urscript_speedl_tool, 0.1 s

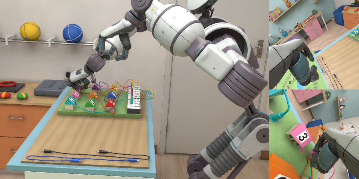R -300 606 2029, 5 79 61, -100 0 8, 0, tips 25 45 133, 27 72 135, 9 56 79. L -72 281 1323, 0 100 0, 100 0 -10, 7, tips 24 -38 133, 26 -78 135, 8 -54 93. Base. Camera 688, 1 28 96, 100 -5 0

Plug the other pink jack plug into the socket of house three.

speedl(in_tool([0.003, 0.005, 0.003, 0.00, 0.00, 0.00]), a=5) # right
rq_move(255) # right
set_thumb([0.000, 0.000, 0.000]) # right
set_index([0.000, 0.000, 0.000]) # right
set_middle([0.000, 0.000, 0.011]) # right
speedl(in_tool([0.000, 0.000, 0.000, 0.00, 0.00, 0.00]), a=5) # left
rq_move(239) # left
set_thumb([0.000, 0.000, 0.000]) # left
set_index([0.000, 0.000, 0.000]) # left
set_middle([0.000, 0.000, 0.000]) # left
set_base([0.000, 0.000, 0.00])
